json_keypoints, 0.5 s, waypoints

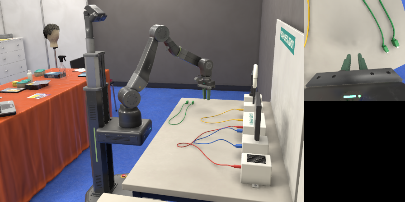R 514 259 870, 3 4 -100, -82 57 0, 22. Base. Camera 689 -1828 1472, -24 93 -28, 97 25 -3
{"arm": {"points": [510.5, 254.1, 990.2, 531.0, 246.7, 870.4, 496.9, 270.4, 870.3]}, "base": [0.0, 0.0, 0.000]}

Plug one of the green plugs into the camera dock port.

{"arm": {"points": [422.0, 321.4, 982.3, 442.0, 318.3, 862.3, 401.1, 325.1, 862.4]}, "base": [0.0, -0.4, 0.000]}
